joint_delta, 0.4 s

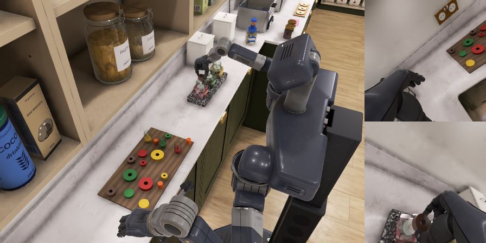R joints 77 80 -73 88 63 -73 27, 524 -463 163, 0 0 -100, 95 -32 0, 19, tips 15 23 124, 15 69 125, 7 45 63, -10 42 56, -22 42 51. L joints 103 71 -39 110 88 -106 -3, 299 457 259, 0 0 -100, -100 0 0, 96, tips 15 12 123, 21 -106 124, 4 -106 125, -13 -107 122, -28 -104 102. Torso joints 627. Base. Camera 37 760 1047, 32 -66 -68, -90 -44 0

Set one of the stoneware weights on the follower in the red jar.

R500484490498485512499485t501512497i502488497r500500500l500500500 B500500500
